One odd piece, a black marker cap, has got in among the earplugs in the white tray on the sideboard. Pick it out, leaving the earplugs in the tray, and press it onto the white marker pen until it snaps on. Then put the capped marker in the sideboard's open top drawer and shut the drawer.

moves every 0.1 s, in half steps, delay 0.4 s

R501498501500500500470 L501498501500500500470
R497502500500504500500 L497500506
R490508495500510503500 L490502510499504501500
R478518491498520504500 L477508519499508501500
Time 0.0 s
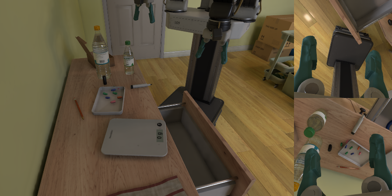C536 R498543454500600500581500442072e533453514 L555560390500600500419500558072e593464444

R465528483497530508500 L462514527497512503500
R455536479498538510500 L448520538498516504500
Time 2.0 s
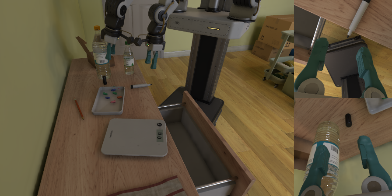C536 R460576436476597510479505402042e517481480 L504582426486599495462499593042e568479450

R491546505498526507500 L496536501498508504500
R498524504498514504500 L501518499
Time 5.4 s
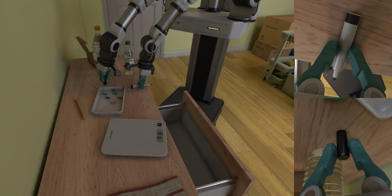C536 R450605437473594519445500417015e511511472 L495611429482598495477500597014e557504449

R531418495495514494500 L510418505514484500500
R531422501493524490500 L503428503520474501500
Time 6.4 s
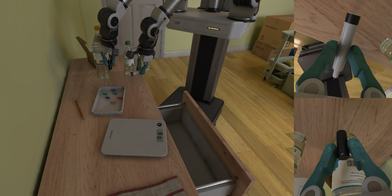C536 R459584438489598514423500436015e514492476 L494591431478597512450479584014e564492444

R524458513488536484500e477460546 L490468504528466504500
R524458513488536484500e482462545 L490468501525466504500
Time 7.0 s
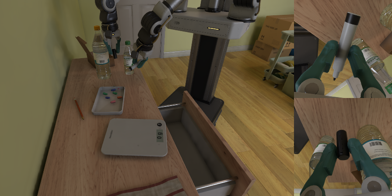C536 R465574442506600503407506465015e511479485 L491584431470591527428460556014e568491440

R524458513488536484500 L490468501525466504500
R524458513488536484500 L490468501527466505500
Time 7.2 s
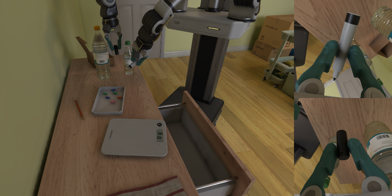C536 R468569443512599496403511479015e510476490 L489580431464588532421454541014e569491439

R524458513488534484500 L490468501525466504500
R522458512486534485500 L490468501527466502500
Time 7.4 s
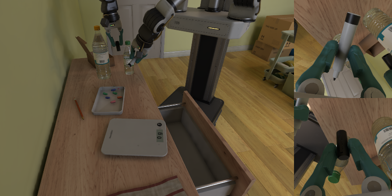C536 R469566444515598492402514488015e510472493 L488578432461586534418451530014e570490438

R521458513486536485500 L489468502527466502500
R521458513488536484500 L487468501527466505500
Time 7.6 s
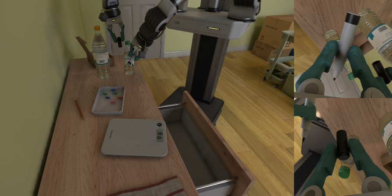C536 R472561446520597484402520502015e512469497 L487574432455581537416447513014e572489437

R524458513488536484500 L489468500525466504500
R524458513488534484500 L490468498525466504500
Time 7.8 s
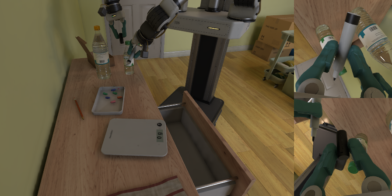C536 R473558447522595479404524510015e513465500 L486572432451578538416446502014e573488435

R522458512488534484500 L490470501524468502500
R521464508489534486500 L493476501520476503500
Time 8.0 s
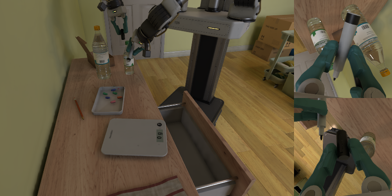C536 R476553448524592470408531523015e515462504 L484568432445573539417446483014e575487435

R518472499489532486500 L496484501513484502500
R513494488492522491500 L500492500507492502500
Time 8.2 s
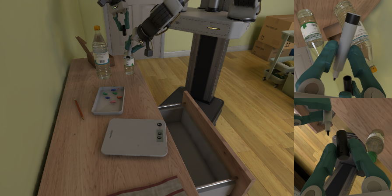C536 R478549449524590463413537533015e517460507 L483565432439570539420448469014e576486434

R508510479496510496500 L501496501
R503514483
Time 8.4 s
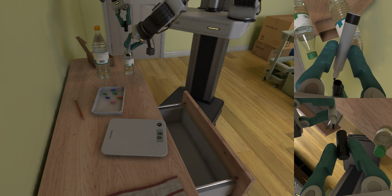C536 R480545450524587457419543541015e520457511 L482562432435566537425450457014e578485434

hold
hold
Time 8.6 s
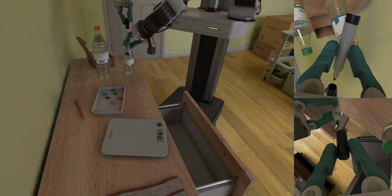C536 R481543450523584451426548547015e522456513 L481561432433564537427451452014e579485433

hold
hold
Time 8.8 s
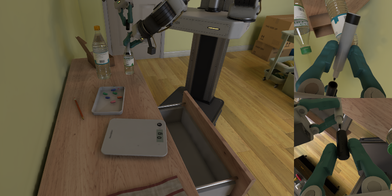C536 R482545448523583450428549549015e522456513 L481561432432564537428452451014e579485433

R504504496
R505508490
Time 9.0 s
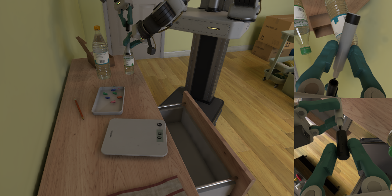C536 R482545447523583450428549549015e521456512 L481561432432564537428452451014e579485433

R505510487
R503510489
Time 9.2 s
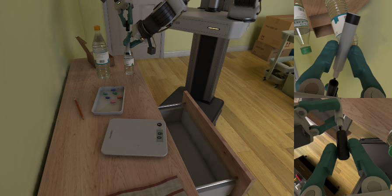C536 R482545447523583450428549549015e522456512 L481561432432564537428452451014e579485433

R502510490
R502510490
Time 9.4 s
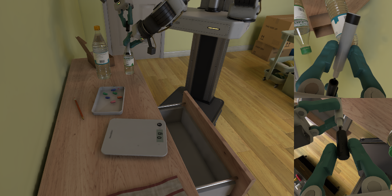C536 R482546447523583450428549548015e521456512 L481561432432564537427452451014e579485433

R502508490
R503506492
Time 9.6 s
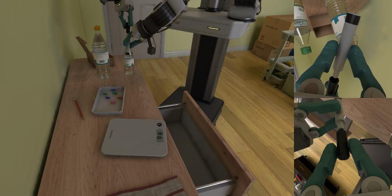C536 R482547445523583450428549549015e521457511 L481561432432564537427452451014e579485433

hold
hold
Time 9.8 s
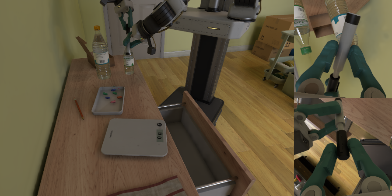C536 R482548444523583450428549549015e520457510 L481561432432564537427452451014e579485433

R503500500
hold
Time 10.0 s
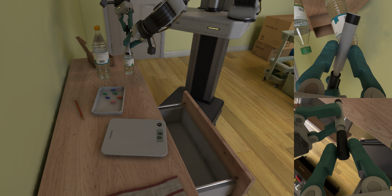C536 R482549443523583450428549549015e519458509 L481561432432564537427452451014e579485433

hold
hold
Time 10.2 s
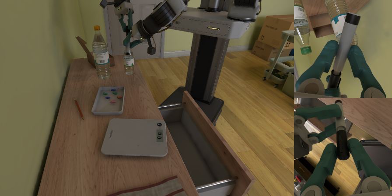C536 R482549443523583450428549549015e519458509 L481561432432564537427452451014e579485433

R503502497
R502506493
R502510487
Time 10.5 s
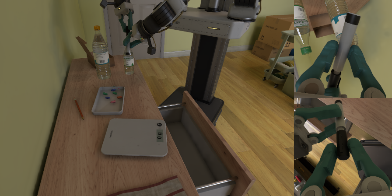C536 R482550443523583450428549549015e519458509 L481561432432564537427452451014e579485433

R500512486 L501498501501500501500
R502512484
R502516484499502501500 L501494507503502503500
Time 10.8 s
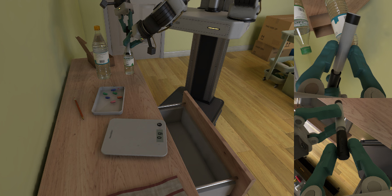C536 R482550443523583450428549549015e519458508 L481561432432564537427452451014e579485433

R503518483
R503520480 L501488513504504504500
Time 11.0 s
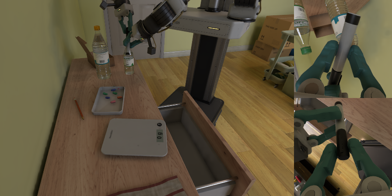C536 R482551442523583450428549549015e518459507 L481561432432564537427452451014e579485433

R503522477
R503522477 L498482518505506506500
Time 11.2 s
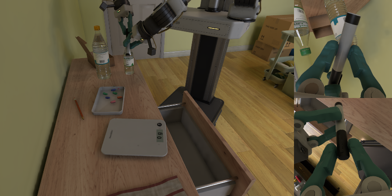C536 R482552441523583450428549548015e518460507 L481562431432564536428452451014e579485433

R505520479
hold
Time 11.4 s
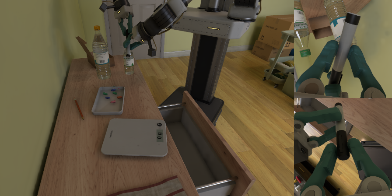C536 R482552440523583450428549548015e517460506 L481563430432564536428452450014e579486432

hold
hold
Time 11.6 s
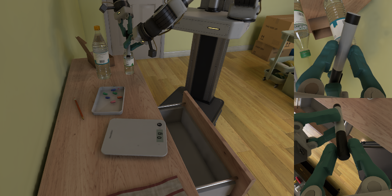C536 R482553439523583450428549549015e517461505 L482563430432564536428452450014e579486432

R507508493 L497484523503504503500
R507502499
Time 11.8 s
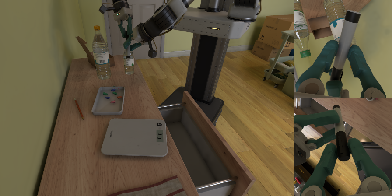C536 R481554438523583450428549549015e516461505 L482563429432563537428451450015e579486432

R507496504 L497484520501502501500
R507492507 L498486516500500500500
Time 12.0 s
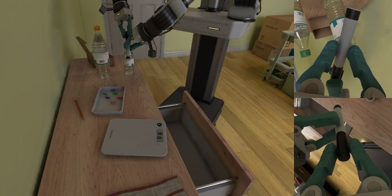C536 R482554438522583450428549549015e516461505 L482563429432563537428451450014e579486432

R507490510
R507488510500498497500 L500494508499500501500
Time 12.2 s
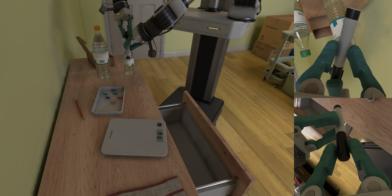C536 R482554438522584450428549549015e516461505 L482563429432563537428451450014e579486432

R507490507
L500500500
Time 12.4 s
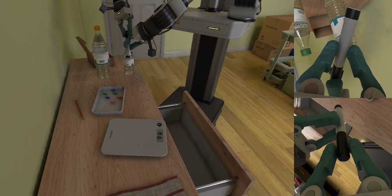C536 R482553439522584450428548549015e517461506 L481562430432563537428451451014e579486432

L499502499499498499500
hold
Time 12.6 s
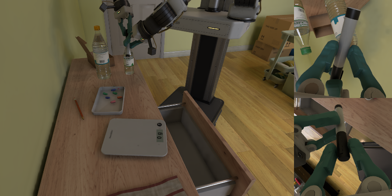C536 R482552440521584449428548549015e518460506 L481561431432564537428452451014e579485433

hold
hold
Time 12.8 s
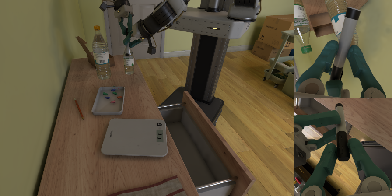C536 R482552441522584450428549549015e518460507 L481561432432563537428451451014e579484433

R504496502499498499540
R504498499
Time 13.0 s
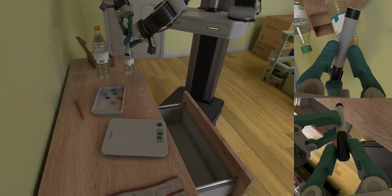C536 R482552441522584450428549549015e518460507 L481561432432563537428451451014e579484433

hold
hold
R498488507500500500500
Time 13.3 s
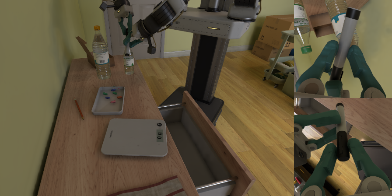C536 R482552441522584450428549549015e518460507 L481561432432564537428451451014e579484433

R494476517500500500517 L504498499
R479460533 L513506490499498496500
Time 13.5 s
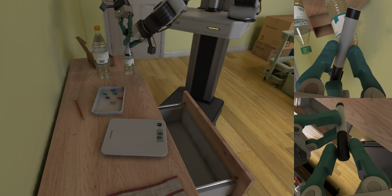C536 R482552441523584450428549549016e518460507 L481561432432564537428451451014e579484433

R466454543 L526516481493498490500
R462466541 L545532463488496481500
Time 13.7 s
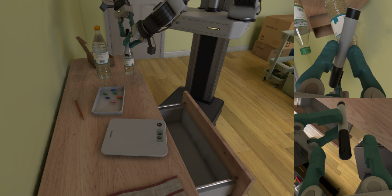C536 R482552441523583450428549548055e518460507 L481561432432564536428451451014e579485433

R468484530 L562546447484494471500
R483496516 L574558436481492465500
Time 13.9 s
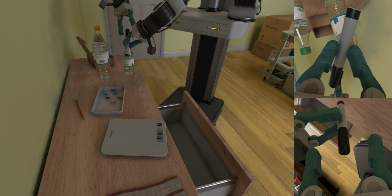C536 R481549442523583450428549549072e518459508 L481561432432564536428451451014e579484433

L580560433480490464500
L581560432478490463500
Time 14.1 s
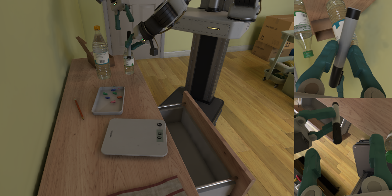C536 R477545447523583450428549549072e519458510 L484563429435568534426453451014e579484433

L581558432478490463500
L580558433477492464500
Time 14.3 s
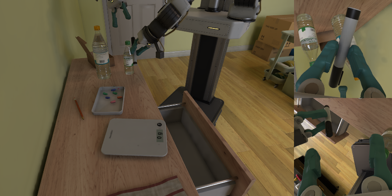C536 R474544450523583450428549548072e519458511 L490569424441576529423458452014e579483434

L581558432478492465500
L581558432480490464500
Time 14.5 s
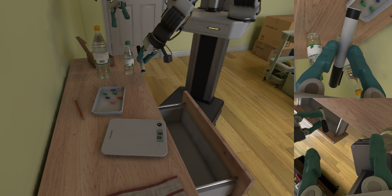C536 R474544450523583450428549548072e518458511 L496573419447582523420463452014e578482436

L581558432478490463500
L581558432477490464500
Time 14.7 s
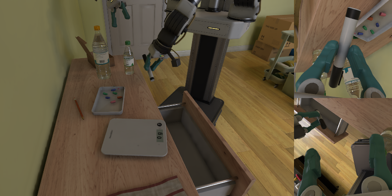C536 R474544450523583450428549548072e518458511 L505581410460591514417471452014e576482437

L583558433477492464500
L578564434478492465500
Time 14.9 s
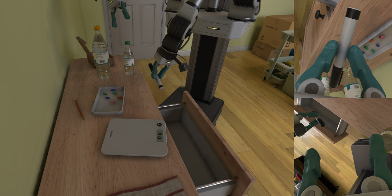C536 R474544450523583450428549548072e518458511 L513586403470595507416477452014e574484438

L573574440480492467500
L559590452484494474500
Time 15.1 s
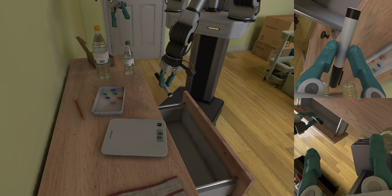C536 R474544450523583450428549548072e518458511 L521592397482598500415484450014e571487439

L543604464488496481500
L525614482493498490500
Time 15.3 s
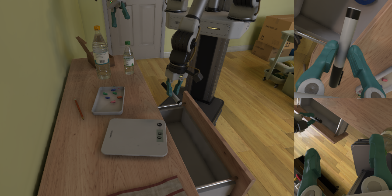C536 R474544450523583450428549548072e518458511 L529598390494599492415491449014e568491439

L510618493
L503618500497500500500
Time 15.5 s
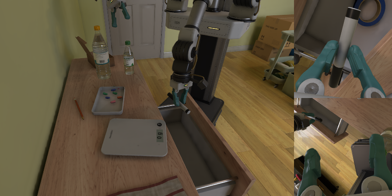C536 R474544450523583450428549548072e518458511 L535606384505599486416497447014e565498439

L501612501
L503586503
